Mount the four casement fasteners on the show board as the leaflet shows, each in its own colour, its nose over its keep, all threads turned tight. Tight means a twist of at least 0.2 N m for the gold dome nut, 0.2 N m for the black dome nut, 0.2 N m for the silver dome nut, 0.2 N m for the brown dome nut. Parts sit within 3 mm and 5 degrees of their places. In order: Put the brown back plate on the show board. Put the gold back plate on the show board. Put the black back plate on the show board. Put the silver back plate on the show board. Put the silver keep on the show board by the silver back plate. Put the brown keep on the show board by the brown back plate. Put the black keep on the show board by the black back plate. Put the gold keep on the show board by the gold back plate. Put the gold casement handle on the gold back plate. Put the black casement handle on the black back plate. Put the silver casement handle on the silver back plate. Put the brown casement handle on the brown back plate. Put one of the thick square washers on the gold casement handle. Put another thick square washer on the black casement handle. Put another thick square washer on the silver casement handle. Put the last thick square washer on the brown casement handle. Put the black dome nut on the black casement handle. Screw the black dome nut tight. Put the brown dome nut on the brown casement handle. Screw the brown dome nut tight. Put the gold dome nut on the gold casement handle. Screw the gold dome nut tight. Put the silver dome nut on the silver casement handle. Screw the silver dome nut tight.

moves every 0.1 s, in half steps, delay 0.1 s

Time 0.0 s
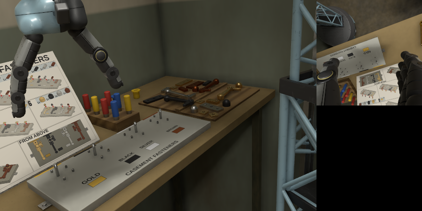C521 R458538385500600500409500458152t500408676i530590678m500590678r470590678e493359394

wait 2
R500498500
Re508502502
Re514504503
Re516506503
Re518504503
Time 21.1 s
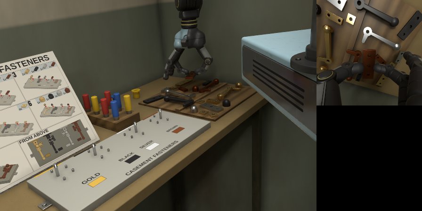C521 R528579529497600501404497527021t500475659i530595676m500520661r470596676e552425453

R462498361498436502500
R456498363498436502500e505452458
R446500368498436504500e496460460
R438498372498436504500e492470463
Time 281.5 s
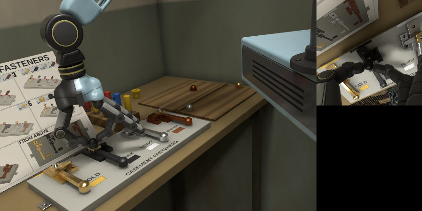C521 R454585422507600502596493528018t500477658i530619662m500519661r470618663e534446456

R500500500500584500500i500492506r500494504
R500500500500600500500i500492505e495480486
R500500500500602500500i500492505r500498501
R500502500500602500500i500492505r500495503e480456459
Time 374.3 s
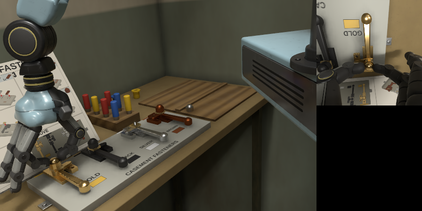C521 R435585402494600496416493447018t500477657i530599674m500519660r470605672e506422401

R500500500500472500500t500498500i500504498
R500500502500410500500m500502500r500504498
R500500502500390500500t500498500i500504497m500503500r500510494e516520567
R500500498500386500500t500499500i500505497
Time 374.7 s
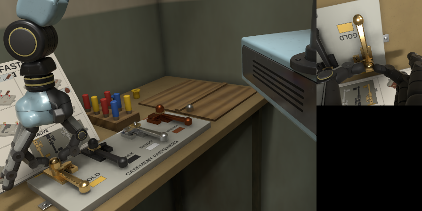C521 R435585402495600495429493430021t500476657i530604672m500521660r470600675e508424408

R500500498500388500500i500510494r500509494
R500498502500390500500i500512492r500514490
R500500500500392500500i500512491r500511492
R498500498500392500500i500509493r500507495
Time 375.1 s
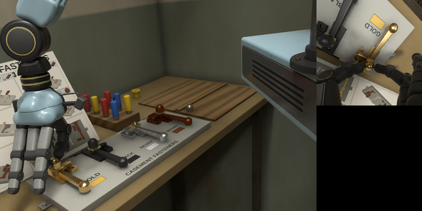C521 R435585402501600493501493400024t500475657i530616664m500522660r470612667e510430420

R500500500500394500500i500506495r500509492
R500500500500394500500i500504497r500506494
R502500498500394500500
R500500498500394500500t500501501m500499500r500506495
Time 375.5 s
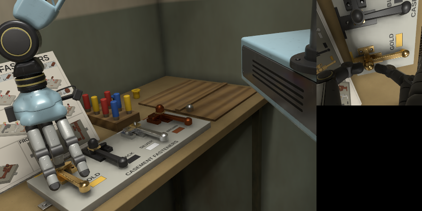C521 R435585402505600495570493429024t500475657i530624658m500522660r470618663e512437429

R502500498500396500500t500504501m500496500r500507494e511544549
R502500500500398500500t500505500m500495500e521570575
R502500502500436500500t500505500m500495500
R502502500500512500500t500499500m500495500e497490490
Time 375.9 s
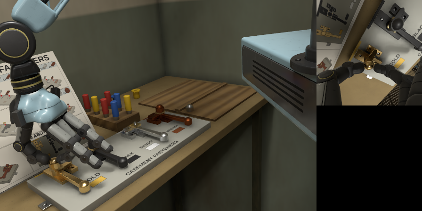C521 R435585402507600500599493493018t500477658i530624657m500519660r470624658e515448441

R502502496500576500500t500501499m500496498e478438433
R500500498500604500500t500502498i500497503m500495497r500497503
R498500502500608500500i500495504r500495504e489458451
R500500504500608500500t500505498i500494505m500494497r500494505
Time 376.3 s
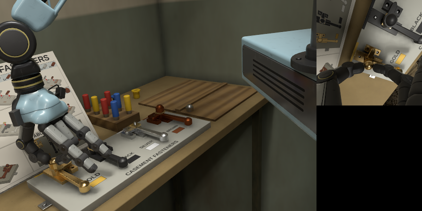C521 R435585402506600496584493446019t500477658i530623658m500519660r470623659e512437430

R502500502500606500500i500496504m500493497r500495504
R502500502500606500500t500505498i500498501m500492496r500492506
R502500502498606500500i500498501m500491496r500492506
R500500500500606500500t500506498i500495503m500490496r500493505
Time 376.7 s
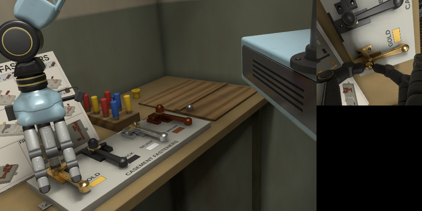C521 R435585402502600493524493403019t500477658i530615665m500519660r470615665e511431422

R500500500500606500500i500492505m500489495r500494504
R500500500500608500500t500506497i500492505m500488494r500495503e486468435
R502500500500608500500t500507497i500492505m500488494r500494503
R502502500500610500500t500505498i500496502m500492496r500497502
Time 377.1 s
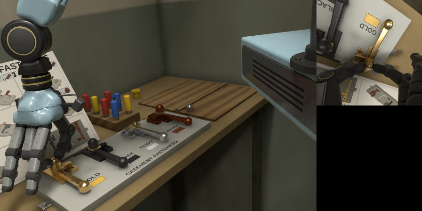C521 R435585402497600493450493413018t500478658i530607670m500519660r470607670e508425410

R502500500500610500500t500501499i500502499m500498499r500502499
R502500500500592500500t500499500i500505497m500501500r500504498
R500500500500514500500
R500502498500436500500t500498500m500501500
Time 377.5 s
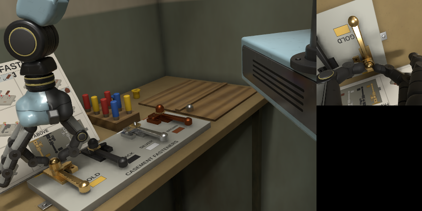C521 R435585402494600497407493464019t500477658i530608670m500520660r470608670e506422400

R500502502500394500500m500502500
R500500500500388500500t500498500i500502499m500502500r500501499
R500498500500388500500t500499500m500502500
R500498500500388502500i500505497r500505496e512528559
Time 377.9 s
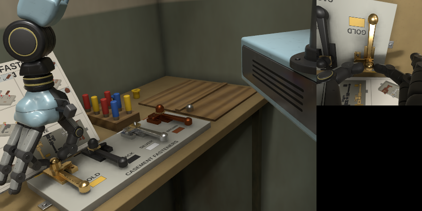C521 R435586402497600494453493412023t500475658i530610668m500522660r470609669e509427414

R500500500500390500500i500509494r500510493
R500500498500392500500i500510492r500511491
R500500500500394500500i500508493r500509493
R502500500500394500500i500506495r500506495
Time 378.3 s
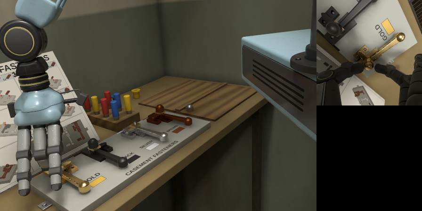C521 R435585402502600493529493405024t500475658i530619661m500523661r470619662e511433425

R500500498500394500500
R498500498500394500500r500501499
R500502500500396500500t500503500i500500499m500497499r500501499e506536538
R502500500500396500500t500505500m500494499e518560565
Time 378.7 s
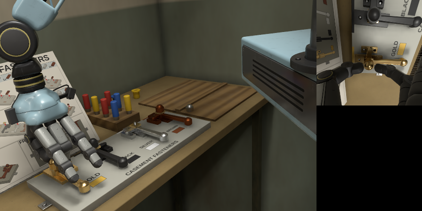C521 R435585402507600497587493451024t500475658i530624657m500523661r470624658e512440432

R502500498500402500500e527584586
R502500502500436500500t500501500m500495500e520566563
Rt500501499i500504496m500497498r500499500
Rt500503498i500502498m500493496r500495504
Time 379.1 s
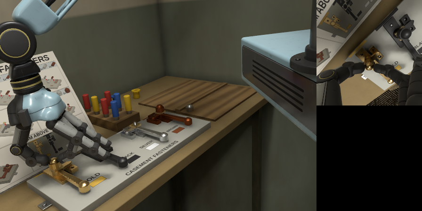C521 R435585402507600500600493506019t500477658i530619662m500519661r470624657e516452444

Rt500506496i500498502m500489493r500493506
Rt500508496i500496503m500485492r500492506
R500500498500500500500t500514492i500496503m500477486r500492506
Rt500518490i500495503m500471481r500492506
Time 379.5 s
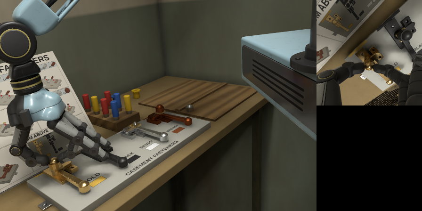C521 R435585402507600501600493505019t500477658i530615665m500519660r470616664e516451444

Ri500493505r500492505
R500500500500504500500t500519489i500492505m500469480r500492505
R500500500500514500500i500492505r500492505
R500500498500526500500r500492505
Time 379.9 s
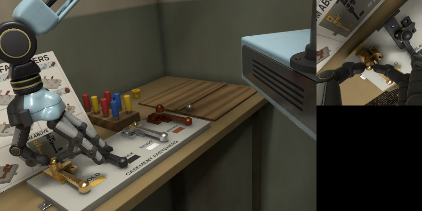C521 R435585402507600500600493504018t500478658i530607671m500519661r470606670e516451444

R500502498500532500500i500495503r500492504
R500502498500534500500
R500502498500536500500i500497501r500495502
R500502498500536500500
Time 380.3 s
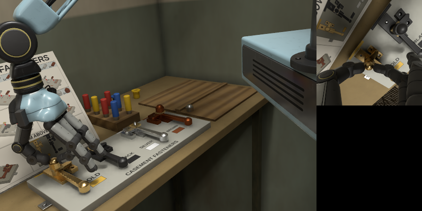C521 R435585402507600499598493482018t500478658i530601674m500519661r470597675e516449443

R500502498500536500500i500498501r500497501e500496498
R500502498500536500500i500496502
R500502498500536500500
R500502498500534500500
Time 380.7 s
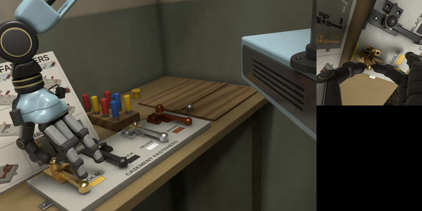C521 R435585402506600497591493458018t500478658i530598675m500519661r470594676e516448442

R500502500500526500500
R502502500500518500500
R500500500500494500500
hold
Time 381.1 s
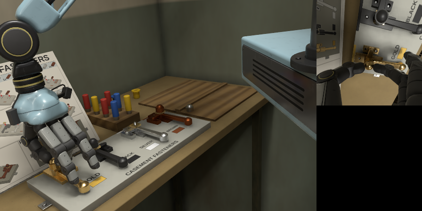C521 R435585402506600497584493445018t500477658i530596676m500519661r470594676e516447441

hold
hold
hold
R500500500500504500500
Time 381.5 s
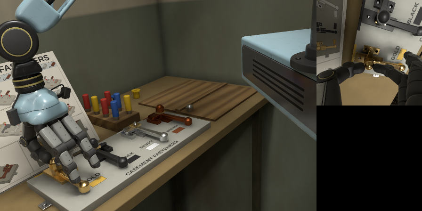C521 R435585402506600497586493449018t500478658i530596676m500519661r470594676e516447441

R500500500500508500500
R500500500500510500500
R500500500500510500500
R500500500500510500500
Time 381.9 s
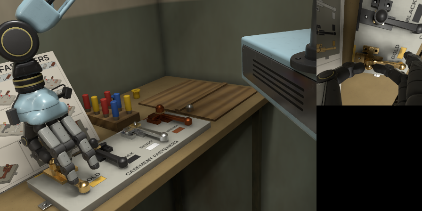C521 R435585402506600497583493445018t500478658i530596676m500519661r470594676e516446441

R502500500500510500500
R502500502500508500500
R502500502500506500500
hold
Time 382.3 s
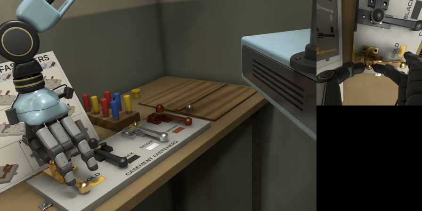C521 R435585402505600496580493441018t500478658i530596676m500519661r470594676e516446440

R500500500500504500500
R500500500500506500500
R500500500500506500500
R502500500500508500500
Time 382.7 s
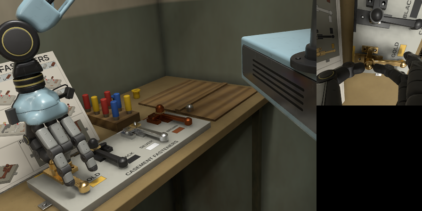C521 R435585402505600496579494439018t500478658i530596676m500519661r470594676e516445440

R502500500500510500500
R500500500500510500500
R500500500500510500500
R500500500498512500500
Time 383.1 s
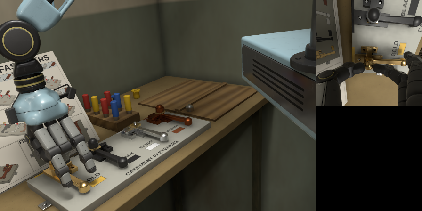C521 R435585402505600496575494434018t500478658i530596676m500519661r470594676e515445440

R500500500498512500500t500519489i500499500m500469478
R502500500500510500500
R502500500500510500500
R500500500500510498500
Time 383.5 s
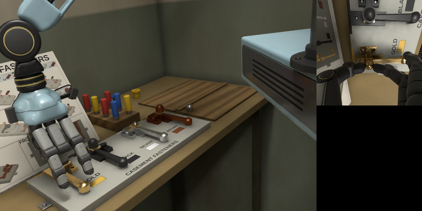C521 R435585402504600495570494429018t500478658i530595676m500519661r470594676e516444439

R500500500500510498500
R500500500500510500500
R502500500500512500500
R502500500500512500500
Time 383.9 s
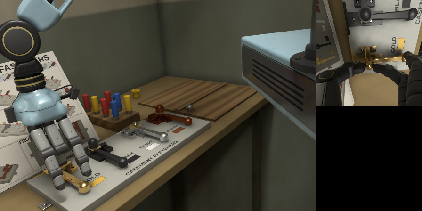C521 R435585402504600495565493424018t500478658i530595676m500519661r470594676e515444439

R502500500500510500500
R502500500500508500500
R500500500500506500500
R500500500500506500500
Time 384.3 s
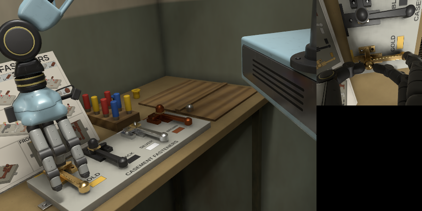C521 R435585402504600495561494421018t500478658i530595676m500519661r470594676e515443438

R500500500498506500500
R500500500498506500500
R502500500500506500500
R500500500500500500500
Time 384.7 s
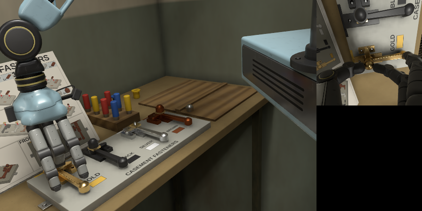C521 R435585402504600495559493420018t500478658i530595676m500519661r470594676e515443438

hold
hold
hold
R500500500500500500500
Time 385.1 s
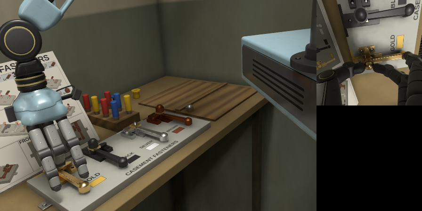C521 R435585402504600495560493421018t500478658i530595676m500519661r470594676e515443438

Rt500512494m500480488
Rt500502499m500496498
Rt500499500m500501500
hold
Rt500498500m500502500
hold
Ri500508496m500503500r500509496
Ri500517491m500501500r500516491
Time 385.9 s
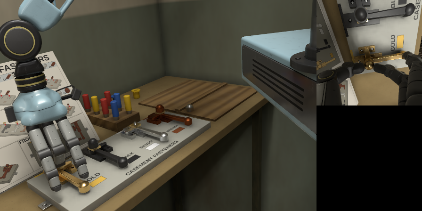C521 R435585402504600494560493420021t500476658i530595676m500521661r470594676e515443438

R504492502t500499500i500517490m500502499r500517491
R508472506t500496500i500516489m500504499r500516490
R519456517i500514490r500512491
R540454539500502500500i500510492r500511491
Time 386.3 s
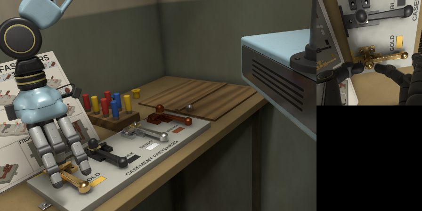C521 R436582403504600495560493420026t500474658i530616664m500524660r470615665e518439439

R560464560i500506495r500508494
R579478579
R591488588500502500500
R595496592i500501499
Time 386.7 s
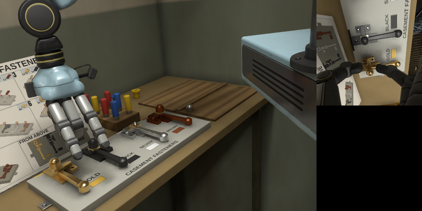C521 R449576416503600495559494420030t500472658i530624658m500526660r470625657e533431446

R594498594500502498500
R594500594
R594500594500504498500
R595500592
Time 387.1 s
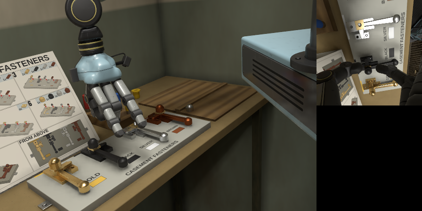C521 R468575435504600495558494419030t500472658i530625657m500526660r470624657e551427454

R594498594e592492536
R594500594500502500500e592496534
R594500594
R595500592500502498500
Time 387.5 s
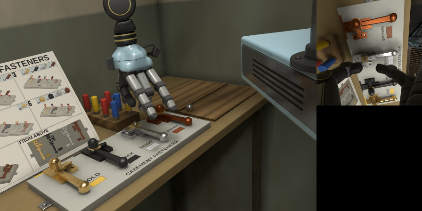C521 R487575454503600494557494418030t500472658i530625657m500526660r470624657e569425460

R595500592500502498500
R594502594
R593506592500504500500
R585516583
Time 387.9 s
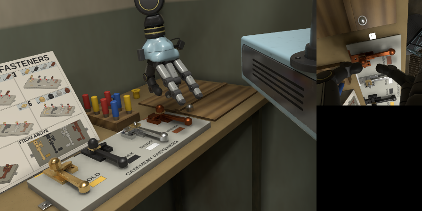C521 R506575473504600494556493417030t500472658i530625657m500526660r470624657e587425464

R572526571
R555538553
R536542536
R521542519
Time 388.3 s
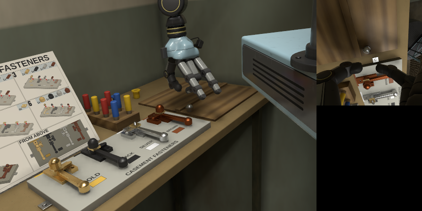C521 R520581486503600494555493417030t500472658i530625657m500526660r470624657e595430468

R509532511502502498500
R502518502
hold
R500500500500500500500
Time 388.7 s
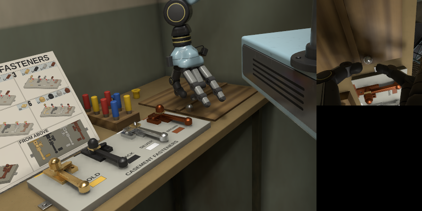C521 R522587488504600494554493416030t500472658i530625657m500526660r470624657e594433469

hold
hold
R500514500
R500526500
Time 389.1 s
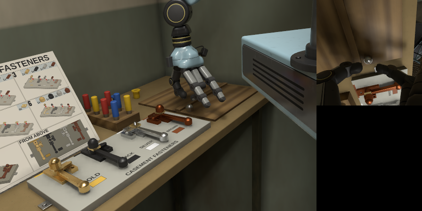C521 R522587488504600494554493416030t500472658i530625657m500526660r470624657e593433470

R500534500
R500530500
R500524498
R502516500
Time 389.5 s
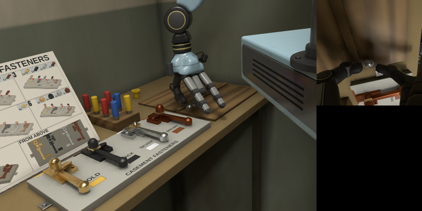C521 R522593488504600494554493416030t500472658i530625657m500526660r470624657e591437472

R500508500
hold
hold
Rt500502500m500498500
Rt500505500m500495500
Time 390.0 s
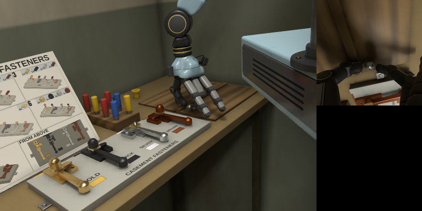C521 R522595488504600494554493416030t500472658i530625657m500525660r470624657e591438472

hold
Rm500495500
Rt500503500m500495500
Rm500495500
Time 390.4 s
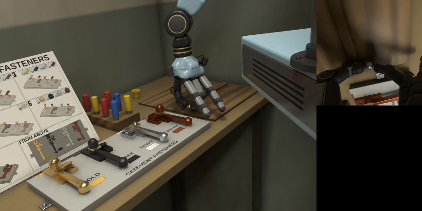C521 R522595488504600494554493416019t500477658i530625657m500520660r470624657e591438472

Rt500498500m500499500
Rt500501499i500498502m500496498r500499501
Ri500494505m500495497r500497503
R500498500t500503499i500493506m500495498r500495504
R500496500i500493506
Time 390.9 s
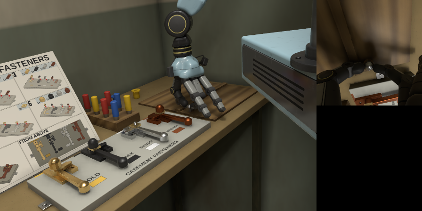C521 R522595488504600494554493416019t500476658i530620661m500519660r470621660e591438472

R500494500t500504499i500493505m500494498r500496503
R502492500i500494504m500493497r500493505
R502486500t500505498i500495503m500492497r500492506
R500480500t500506497i500493504m500491496r500492506
